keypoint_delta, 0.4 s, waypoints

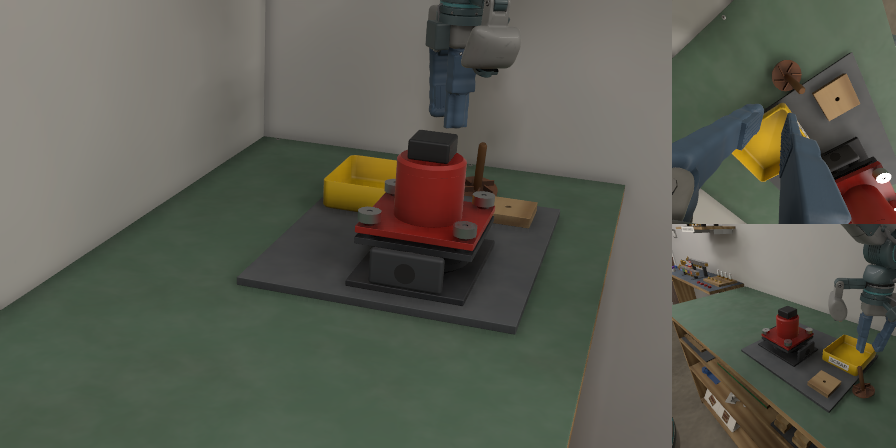R 178 365 1371, 0 100 0, 36 0 -93, 27. Camera 488, 1 36 93, 100 -4 0

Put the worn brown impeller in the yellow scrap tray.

R525504504482500485522499514
